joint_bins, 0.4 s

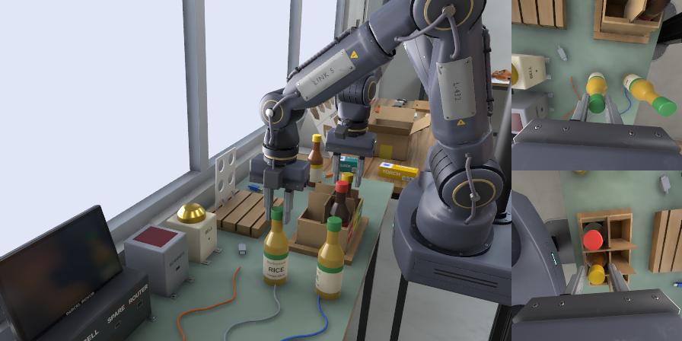R joints -31 39 24 110 -33 56 -13, 301 62 163, 0 0 -100, 100 0 0, 43. L joints 16 15 7 113 -27 52 -83, 391 304 159, 0 0 -100, -100 0 0, 27. Torso joints 524. Base. Camera 134 1017 555, 37 -85 -37, -92 -40 2

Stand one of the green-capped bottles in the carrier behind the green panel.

129 119 132 126 133 136 124 102 126 120 130 124 132 140 125 0 128 128 128 128
